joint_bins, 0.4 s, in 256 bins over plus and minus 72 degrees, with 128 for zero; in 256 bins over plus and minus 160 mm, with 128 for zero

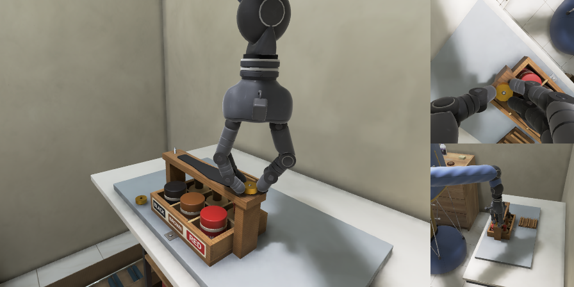R joints 120 44 -122 108 -74 16 19, 739 -294 179, 1 0 -100, -67 74 -1, 18, tips 0 -21 177, 15 20 178, -15 20 177. Torso joints 535. Base. Camera 445 -565 376, 58 75 -31, 80 -60 3

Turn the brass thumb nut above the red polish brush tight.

125 129 133 127 125 127 200 6 128 128 128 128 128 128 128 128 128 128 128 128 128
